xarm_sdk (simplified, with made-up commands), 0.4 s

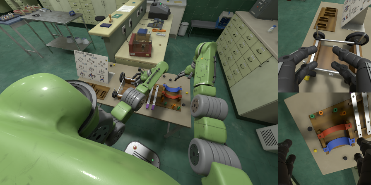R 656 -36 270, 0 0 -100, 8 100 0, 126, tips 18 -74 147, 18 74 147, -18 74 147, -18 -74 147. L 513 327 213, -31 70 -64, 91 41 0, 29, tips 18 23 146, 18 -23 147, -18 -23 147, -18 23 147. Base. Head 30 55. Camera 96 35 795, 49 29 -82, 50 -86 0
right.set_servo_cartesian([656.2, -36.3, 270.2, -179.9, 0.0, 175.2])
right.set_gripper_position(850)
right.move_thumb(18.4, -73.9, 146.7)
right.move_index(18.4, 73.7, 146.7)
right.move_middle(-18.4, 73.7, 146.7)
right.move_ring(-18.4, -73.7, 146.7)
left.set_servo_cartesian([513.3, 327.2, 213.0, 179.8, -50.4, 114.4])
left.set_gripper_position(198)
left.move_thumb(18.5, 22.8, 146.5)
left.move_index(18.4, -22.6, 146.6)
left.move_middle(-18.4, -22.8, 146.6)
left.move_ring(-18.4, 22.6, 146.6)
base.move(0.0, 0.0, 0.0)
head.move(30.3, 55.5)

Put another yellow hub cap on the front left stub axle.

right.set_servo_cartesian([656.2, -36.8, 270.0, -180.0, 0.0, 175.2])
right.move_ring(-18.4, -73.6, 146.7)
left.set_servo_cartesian([513.5, 326.7, 212.9, 179.7, -50.5, 114.5])
left.move_thumb(18.5, 23.2, 146.5)
left.move_index(18.4, -23.1, 146.7)
left.move_middle(-18.4, -23.2, 146.6)
left.move_ring(-18.4, 22.9, 146.6)
base.move(28.2, 40.3, 0.0)
